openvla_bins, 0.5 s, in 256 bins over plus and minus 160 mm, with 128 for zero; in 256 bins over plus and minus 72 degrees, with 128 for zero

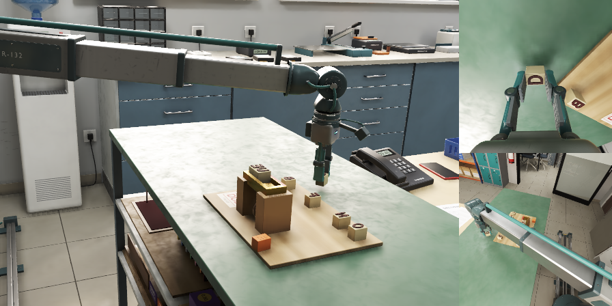R 232 50 1242, -3 95 32, -51 26 -82, 29. Base. Camera 469, 3 -95 -31

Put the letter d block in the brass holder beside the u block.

93 91 59 130 57 105 43 128 128 128
